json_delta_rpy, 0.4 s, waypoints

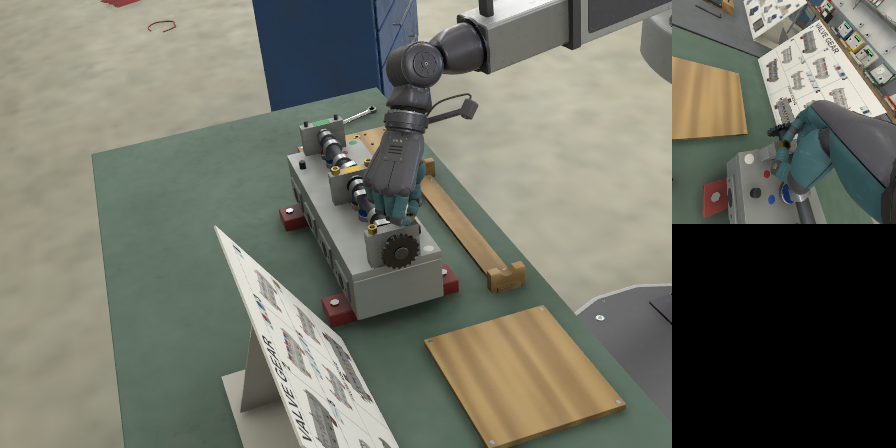R 710 183 145, -2 -1 -100, 67 74 -2, 0, tips 18 36 104, 19 59 104, 6 33 80, -8 30 72, -16 31 63. Base. Camera 1052 1185 850, -19 -81 -55, -95 30 -12

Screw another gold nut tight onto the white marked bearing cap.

{"arm": {"position": {"x": -2.3, "y": 0.1, "z": 0.8}, "rotation": {"roll": 0.3, "pitch": -1.2, "yaw": -49.0}, "thumb": {"thumb_x": 0.6, "thumb_y": 5.1, "thumb_z": -3.1}, "index": {"index_x": 1.3, "index_y": -7.0, "index_z": -3.5}, "middle": {"middle_x": 0.5, "middle_y": -1.4, "middle_z": -6.4}, "ring": {"ring_x": 0.1, "ring_y": -1.7, "ring_z": -6.2}, "little": {"little_x": 0.1, "little_y": -0.6, "little_z": -3.6}}, "base": {"forward": 0.1, "left": 0.0, "turn_left": 0.0}}
